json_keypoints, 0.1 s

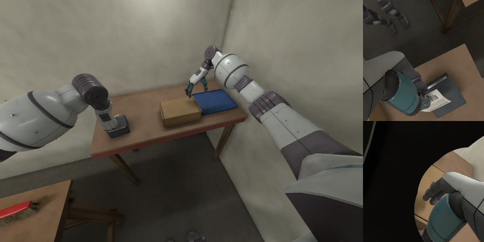R 807 -337 148, -1 -14 -99, 1 99 -14, 101, tips 22 -3 154, 30 118 155, 6 118 154. L 670 206 190, 76 9 -64, 63 8 77, 0, tips 22 -47 153, 29 -62 155, 6 -64 154. Base. Camera 142 -21 664, 64 -19 -75, -28 -96 0
{"right": {"points": [808.8, -320.8, 267.3, 806.8, -396.8, 156.7, 807.6, -277.4, 140.3], "thumb": [21.6, -2.7, 153.5], "index": [29.9, 118.4, 154.8], "middle": [6.0, 118.2, 154.3]}, "left": {"points": [577.8, 195.6, 266.5, 675.9, 207.1, 197.6, 663.3, 205.5, 182.2], "thumb": [21.6, -46.9, 153.1], "index": [29.4, -62.5, 154.5], "middle": [5.8, -64.5, 154.1]}, "base": [0.0, 0.0, 0.000]}

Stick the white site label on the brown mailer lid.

{"right": {"points": [809.0, -321.7, 266.2, 807.4, -398.0, 155.6, 808.2, -278.5, 139.0], "thumb": [20.8, -2.9, 153.6], "index": [29.9, 118.5, 154.8], "middle": [6.0, 118.2, 154.2]}, "left": {"points": [588.8, 143.0, 280.2, 687.3, 153.4, 211.6, 674.6, 152.2, 196.2], "thumb": [22.7, -56.6, 149.4], "index": [29.3, -56.4, 152.5], "middle": [6.6, -61.5, 152.1]}, "base": [-0.1, 0.1, 0.000]}
